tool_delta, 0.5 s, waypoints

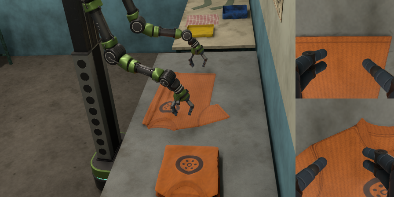R 71 1113 1630, -1 100 0, -97 -1 24, 60, tips 0 -39 145, 12 38 147, -12 38 147. L 232 1114 2215, 0 100 0, 94 0 -34, 60, tips 0 39 146, 12 -38 147, -12 -38 146. Base. Camera 1202, -6 52 85, 99 12 0

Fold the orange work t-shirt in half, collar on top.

R500483503500500500499t500500500i500501500m500500500 L502518503500500499499t500500500i500500500m500500500 B500500500
